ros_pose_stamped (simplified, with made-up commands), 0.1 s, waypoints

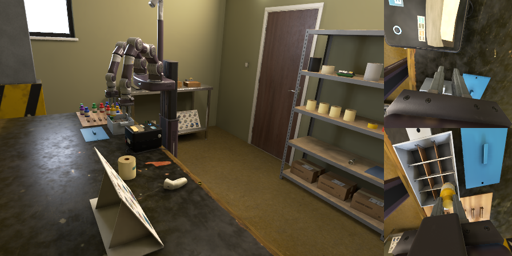R 381 79 1073, 0 0 -100, 100 -1 0, 24. L 358 397 1081, 0 0 -100, 100 -1 0, 22. Base. Camera 833 2115 1622, -48 -81 -33, -87 49 5
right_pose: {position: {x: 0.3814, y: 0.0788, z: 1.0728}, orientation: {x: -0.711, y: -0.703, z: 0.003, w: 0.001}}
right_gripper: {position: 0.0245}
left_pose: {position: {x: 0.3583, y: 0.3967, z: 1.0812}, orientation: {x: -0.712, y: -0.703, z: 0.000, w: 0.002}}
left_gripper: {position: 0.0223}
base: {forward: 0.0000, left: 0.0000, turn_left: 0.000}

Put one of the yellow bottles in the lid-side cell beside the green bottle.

right_pose: {position: {x: 0.3872, y: 0.0945, z: 1.0736}, orientation: {x: -0.714, y: -0.700, z: -0.002, w: 0.003}}
right_gripper: {position: 0.0000}
left_pose: {position: {x: 0.3577, y: 0.3957, z: 1.0816}, orientation: {x: -0.712, y: -0.703, z: 0.000, w: 0.002}}
base: {forward: 0.0003, left: -0.0002, turn_left: 0.000}
